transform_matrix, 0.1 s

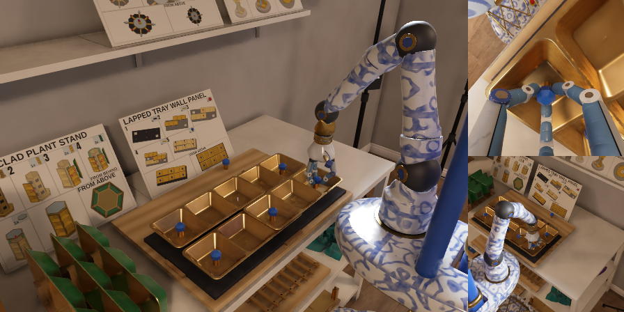R 368 -23 81, 0 0 -100, 95 30 0, 24, tips 0 -19 147, 18 9 146, -17 11 146. Base. Camera -181 977 810, 59 -63 -50, -72 -69 1
matrix: -0.301 0.954 0.001 0.368 0.954 0.301 0.005 -0.023 0.004 0.002 -1.000 0.081; gripper: 0.024; thumb: 0.000 -0.019 0.147; index: 0.018 0.009 0.146; middle: -0.017 0.011 0.146
base: 0.000 0.000 0.000

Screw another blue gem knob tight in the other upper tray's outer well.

matrix: 0.212 0.977 0.003 0.368 0.977 -0.212 0.003 -0.024 0.003 0.003 -1.000 0.081; gripper: 0.009; thumb: 0.000 -0.002 0.138; index: -0.003 -0.002 0.135; middle: 0.001 -0.004 0.135
